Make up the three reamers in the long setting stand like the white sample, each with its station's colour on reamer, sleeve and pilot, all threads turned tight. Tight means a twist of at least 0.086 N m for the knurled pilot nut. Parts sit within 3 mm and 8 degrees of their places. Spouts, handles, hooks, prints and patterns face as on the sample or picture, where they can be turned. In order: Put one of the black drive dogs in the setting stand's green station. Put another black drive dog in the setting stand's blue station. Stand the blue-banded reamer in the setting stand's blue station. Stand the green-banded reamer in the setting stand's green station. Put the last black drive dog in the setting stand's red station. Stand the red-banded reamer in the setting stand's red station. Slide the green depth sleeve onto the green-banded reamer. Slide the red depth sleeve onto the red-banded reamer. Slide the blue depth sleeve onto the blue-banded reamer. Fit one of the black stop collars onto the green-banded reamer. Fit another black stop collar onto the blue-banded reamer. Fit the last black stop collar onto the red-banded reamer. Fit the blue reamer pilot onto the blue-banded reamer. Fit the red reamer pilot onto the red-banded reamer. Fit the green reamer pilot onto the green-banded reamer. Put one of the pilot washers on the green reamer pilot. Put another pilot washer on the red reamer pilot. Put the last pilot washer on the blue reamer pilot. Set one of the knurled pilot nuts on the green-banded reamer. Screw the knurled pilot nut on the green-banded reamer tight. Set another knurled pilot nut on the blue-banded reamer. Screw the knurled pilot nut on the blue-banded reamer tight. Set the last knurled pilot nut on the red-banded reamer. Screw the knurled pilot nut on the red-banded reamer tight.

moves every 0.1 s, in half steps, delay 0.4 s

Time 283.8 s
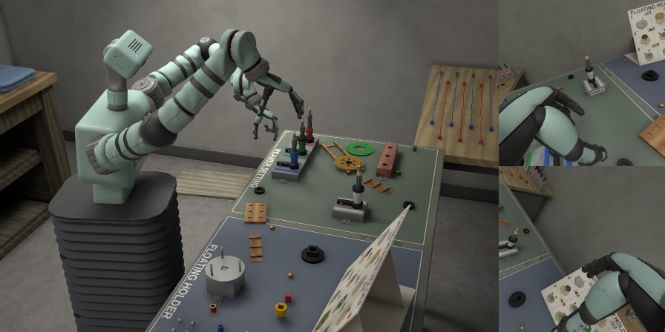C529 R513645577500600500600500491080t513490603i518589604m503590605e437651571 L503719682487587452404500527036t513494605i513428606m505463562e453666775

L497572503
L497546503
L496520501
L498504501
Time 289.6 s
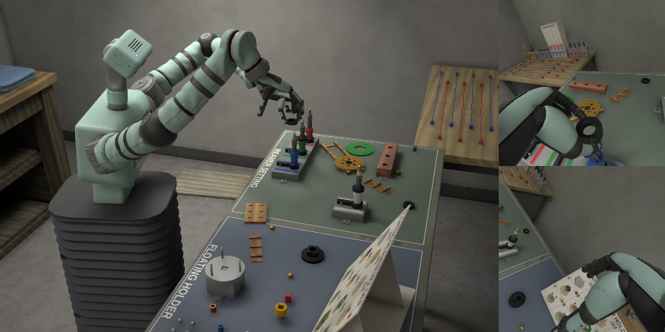C529 R514645577500600500600500491080t513490603i518589604m503590605e437650571 L530708702524587456413500451021t513484604i513439605m505462553e454659770

hold
L498502501
L499510502
L499512502
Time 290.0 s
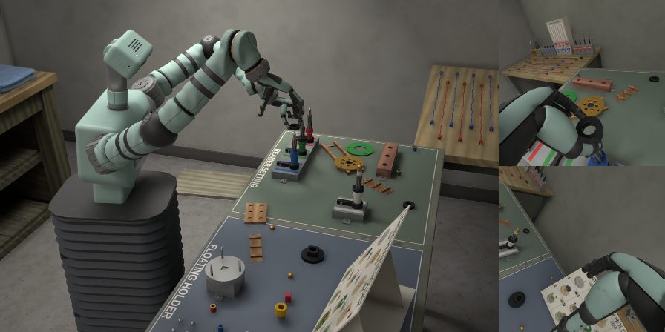C529 R514645578500600500600500491080t513490603i518589604m503590605e437650571 L530712703526586457414500449021t513484604i513439605m505462553e455661770

L499510502
L498514501
L496520501
L496522501
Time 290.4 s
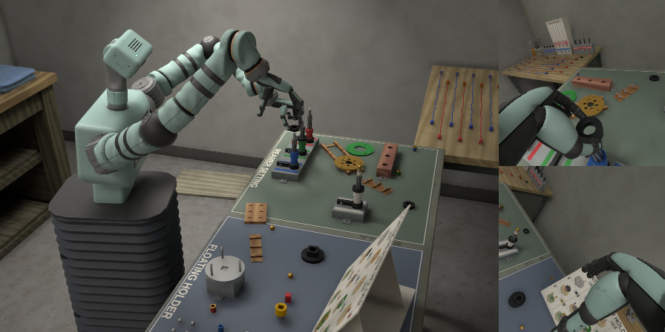C529 R514645577500600500600500491080t513490603i518589604m503590605e437650571 L531714703526586457414500449021t513484604i513439605m505462553e456662770

L498522501
L498522501
L498520501e508508492
L496522501e508508492
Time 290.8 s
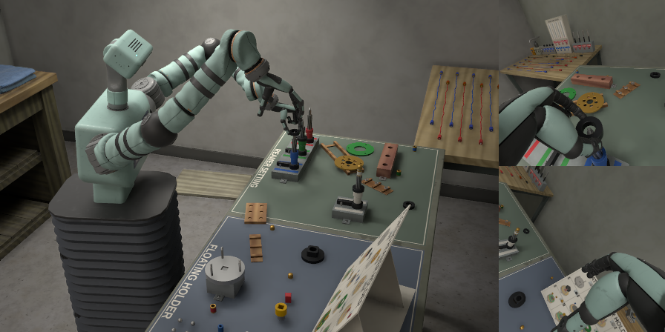C529 R513645577500600500600500491080t513490603i518589604m503590605e437650571 L530719703526586457414500449021t513484604i513439605m505462553e457664770

L496526501
L498534501
L498542501
L498536501
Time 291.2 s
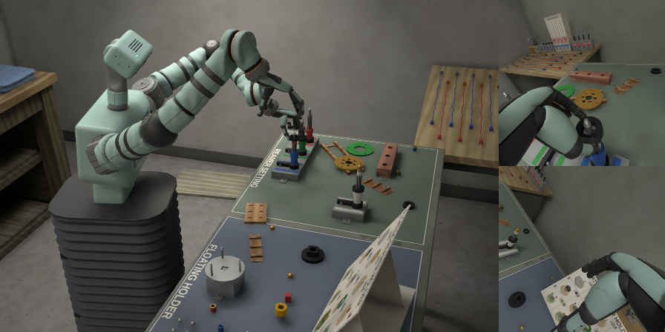C529 R514645577500600500600500491080t513490603i518589604m503590605e437651571 L531725703526586457414500449021t513484604i513439605m505462553e458666769

L496524501
L496510501
hold
hold
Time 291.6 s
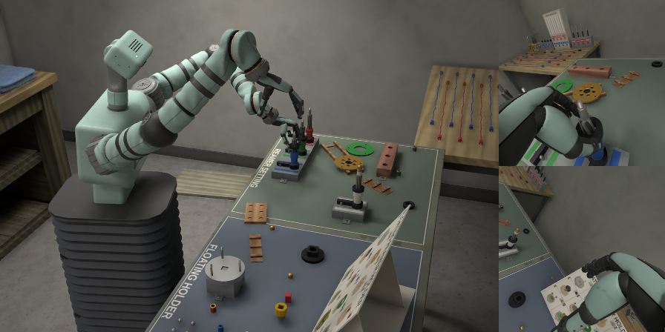C529 R513645577500600500600500491080t513490603i518589604m503590605e437651571 L531733703526586456414500449021t513484604i513439605m505462553e460671769

Lt501492499i501509499
Lt500497500i500503500
Lt500501500i500499500
Lt500501500i500499500
Lt500502500i500498500
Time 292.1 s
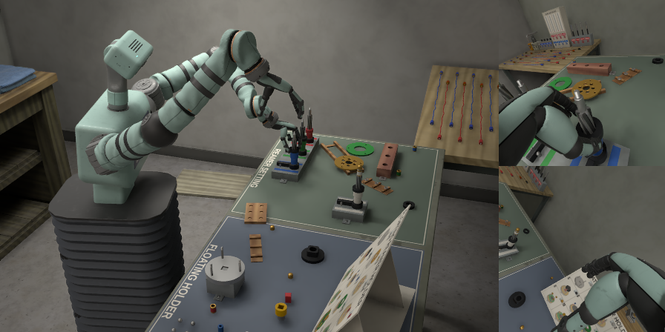C529 R513645577500600500600500491080t513490603i518589604m503590605e437651571 L530735703526586457414500449021t513484604i513439605m505462553e460672769

Lt500502500i500498500
Lt500506500i500494500m500500501
Lt500508500i500491500m500501504
Lm500502506
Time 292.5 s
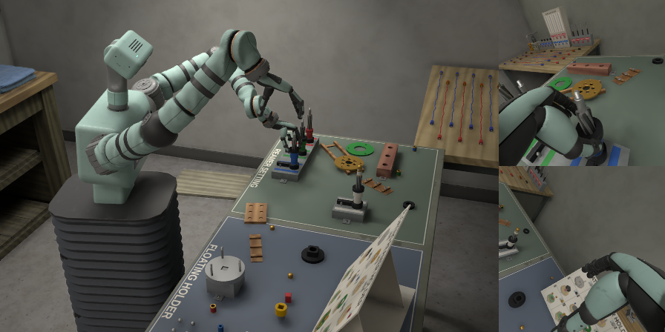C529 R514645577500600500600500491080t513490603i518589604m503590605e437651571 L530735703526586457414500449024t513486605i513436606m505462553e460671769

Lm500501506
L498494501m500500505
L498482501m500500504
L498464501
L498440501
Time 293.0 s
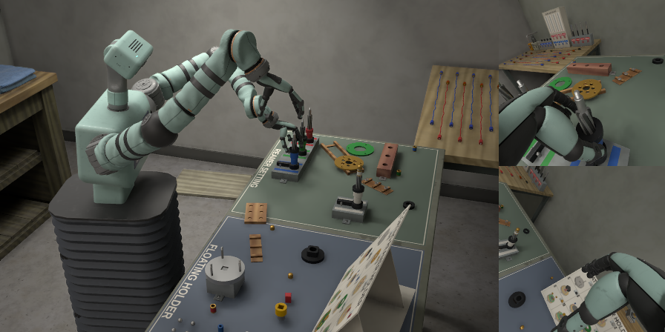C529 R513645577500600500600500491080t513490603i518589604m503590605e437651571 L530735703526586457414500449035t513493605i513428606m505464557e460671769

L498418501e485458498
L497414503
L497420505500498500500
L505442526501496502500
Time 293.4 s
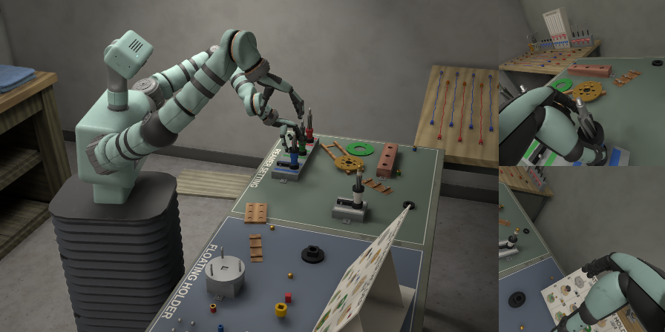C529 R514645578500600500600500491080t513490603i518589604m503590605e437651571 L531730703526586457414500449036t513494605i513427606m505464562e458668770

L515462548500492500500
L524472574500488500500
L527476594500486500500
L529476602500484500500
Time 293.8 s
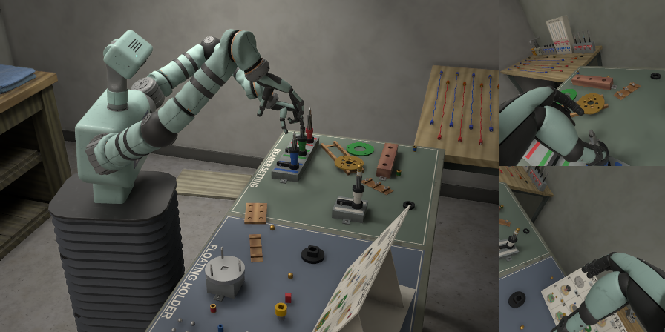C529 R513645577500600500600500491080t513490603i518589604m503590605e437650571 L530714704526586457414500449036t513494605i513427606m505464562e455661770

L527478596502484499500
L519482574502488499500e488500511
L512486546499492498500
L506492521
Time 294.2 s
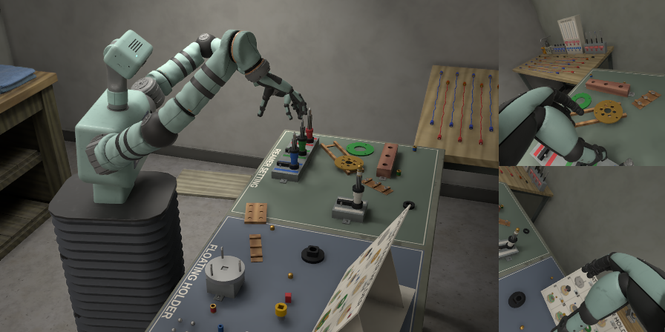C529 R514645577500600500600500491080t513490603i518589604m503590605e437651571 L535708719529586459418500442036t513494605i513427606m505464562e450661776

hold
hold
hold
B501501497
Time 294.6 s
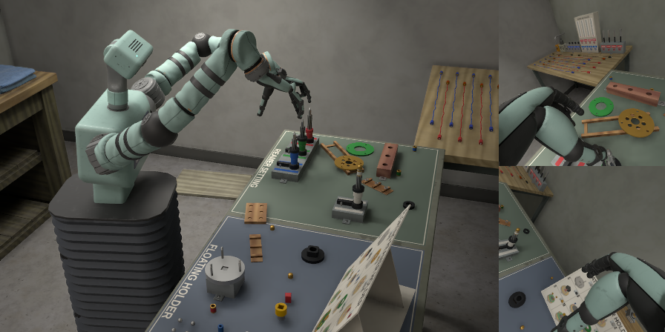C529 R513645578500600500600500491080t513490603i518589604m503590605e437651571 L541704736533586462424500435036t513494605i513427606m505464562e446662780

B503505489
B507511478
B511517467
B514522456
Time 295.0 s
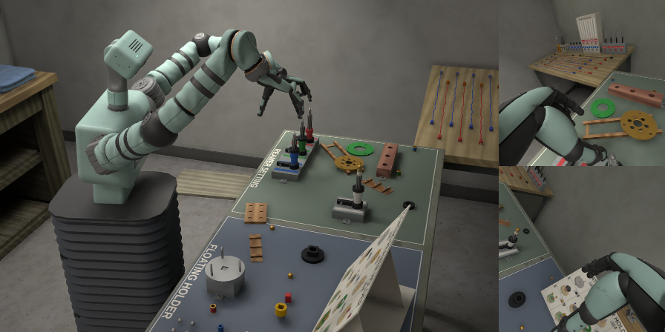C529 R513645577500600500600500491080t513490603i518589604m503590605e437651571 L541704735533586462424500435036t513494605i513427606m505464562e447662780

B517527446
B521531438
B523533432
B524535427
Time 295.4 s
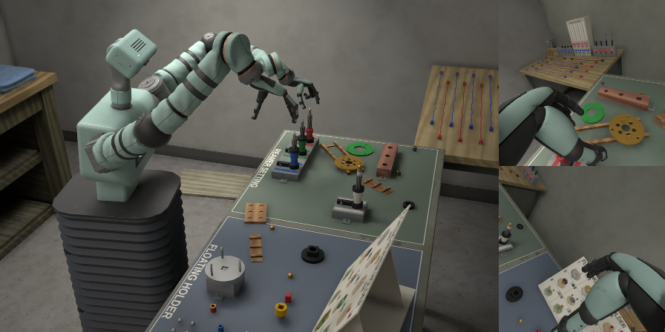C529 R508645570500600500598500481080t513490603i518589604m503590605e432651572 L551704725529586459418500443036t513494605i513427606m505464562e462662779

B526537424
L498496501 B526537423
B526537423
B525536426
